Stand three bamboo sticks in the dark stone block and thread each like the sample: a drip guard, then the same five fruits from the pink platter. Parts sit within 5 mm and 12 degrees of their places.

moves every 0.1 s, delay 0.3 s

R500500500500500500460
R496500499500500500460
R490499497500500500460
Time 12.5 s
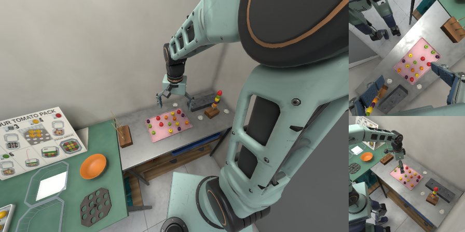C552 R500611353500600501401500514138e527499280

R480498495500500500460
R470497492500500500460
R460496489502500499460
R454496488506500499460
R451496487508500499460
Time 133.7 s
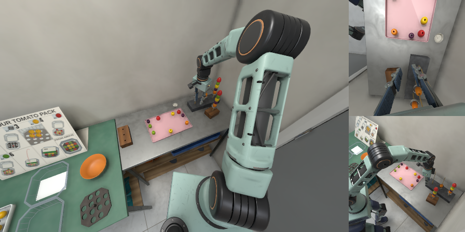C552 R541639395507600507431499572034e548521317

R479508494500516500500
R479508494500518501500
R481508494500518501500
R485507495500515500500
R489507496500512500500
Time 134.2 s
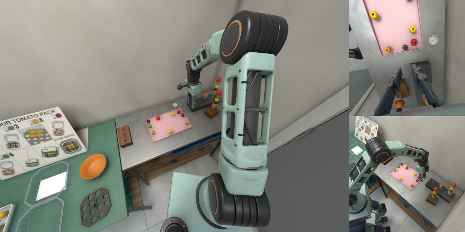C552 R528643391508600505456499590034e538521318

R487509496500509500500
R485514495500509500500
R482522495500511500500
R484527496500513500500
R491523497500510500500
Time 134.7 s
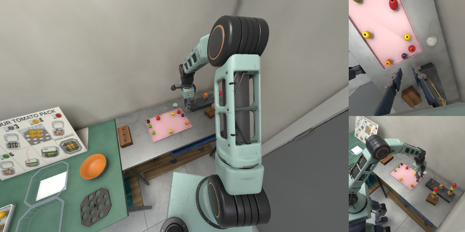C552 R520647389508600503479499598034e531523319

R497514499500506500500
R500506500500503500500
hold
hold
hold
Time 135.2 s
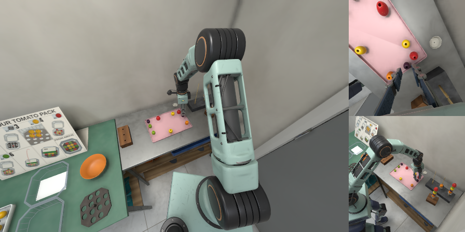C552 R515658387509600501496500600034e525528324

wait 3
R500507500
R500515499
R500519500e502510508
R500517500
R501510500
R500503500
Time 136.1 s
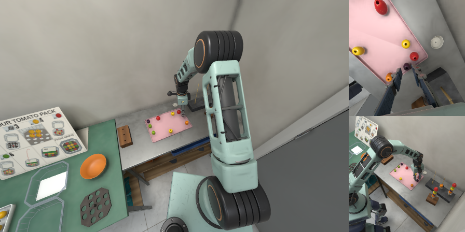C552 R515661387509600501497500600034e525530325

hold
R500500500500501500486
hold
hold
hold
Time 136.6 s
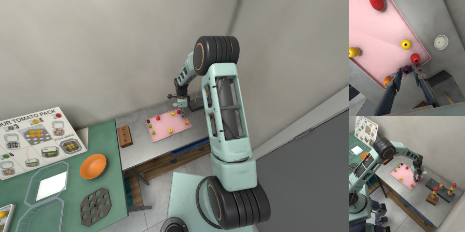C552 R515666387509600501497500600034e525533327

hold
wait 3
R500494500
R500485500
R501472500
R503462502
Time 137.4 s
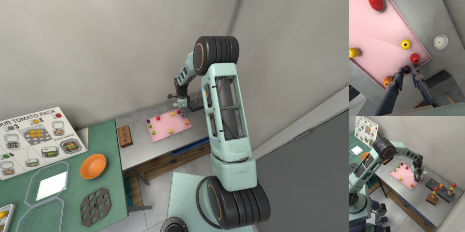C552 R515666387509600501497500600023e525533327

R506460505
R509463507500499500500
R509473507500497500500
R509479507500494500500
R511477509499489500500
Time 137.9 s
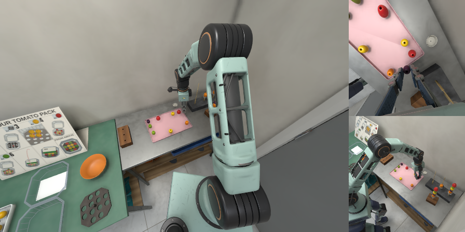C552 R517650388509600501497499600023e527525321

R514470511499484500500
R517465513500483500500
R519463514500484500500
R516470512500487500500
R512478510500489500500
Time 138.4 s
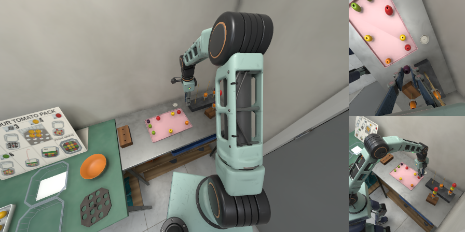C552 R523636392509600502481500598023e532520317

R512480509500488500500
R513478510500486500500
R515477512500484500500
R516477513500483500500
R514481511500485500500
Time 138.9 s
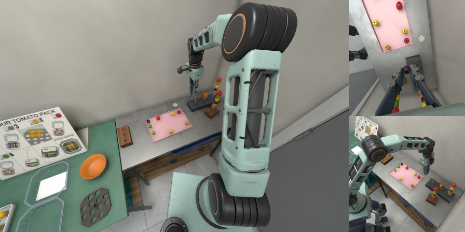C552 R531620398508600505457499590023e538518315

R512485509500488500500
R513486509500491499500e510504503
R515485512500494500500
R523481518500493500500
R531478523500490500500
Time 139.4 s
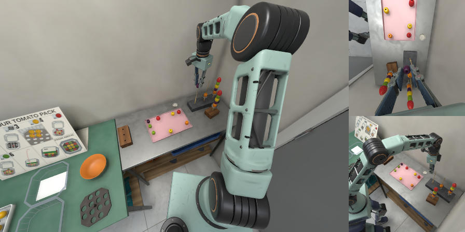C552 R539609404506600507433499574023e543518315

R535482526500488500500
R533488525500489500500
R525494520500492499500
R516498513501495499500
R507500506
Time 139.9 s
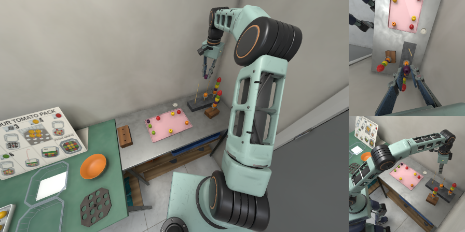C552 R552599414505600507422499562023e550526321

hold
R500500500500500500500
hold
hold
hold
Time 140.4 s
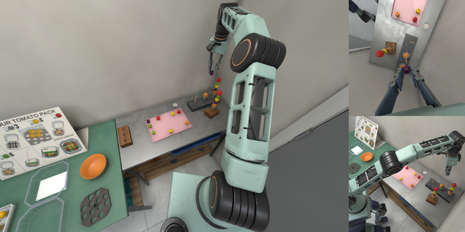C552 R560597420505600508417500555023e552533327

hold
R500507500
R500515500
R500522501
R500526500
R500525500
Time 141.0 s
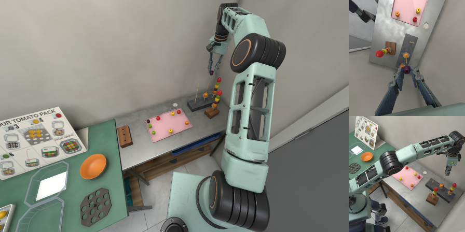C552 R560598420505600508417500555023e552533327

R500523500
R500531500
R501541500
R501548500
R500547500
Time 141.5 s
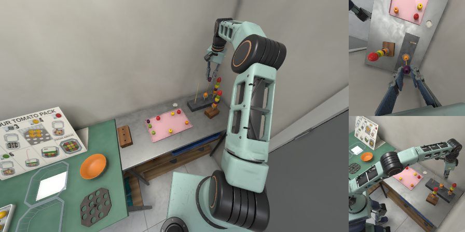C552 R560611420505600508417500555023e553534327

R499537500
R499523500500500500512
R500510500
hold
R500500500
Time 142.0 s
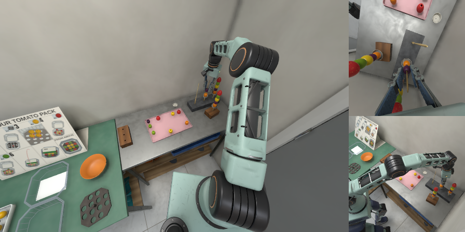C552 R560634420505600508417500555023e554540330

hold
hold
hold
R500493500
R500484500
R499469498
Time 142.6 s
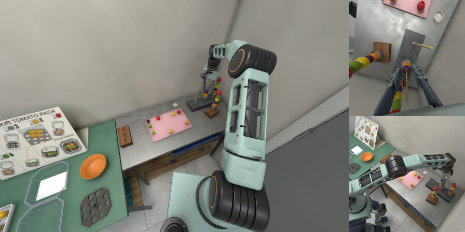C552 R560637420505600508417500555035e554541331

R497460494500499500505e501482488
R492458485
R487466475
R482477469500495500500
R480487464500490500500
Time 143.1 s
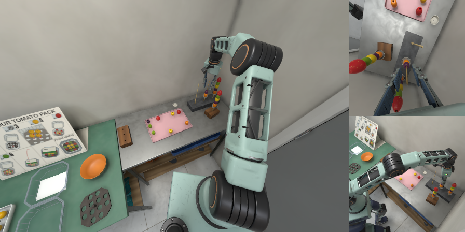C552 R559625419505600508416500555036e554536328

R477497458499488500500
R474503454499487500500
R470508454499488500500
R469511456499490501500
R466515459499489501500
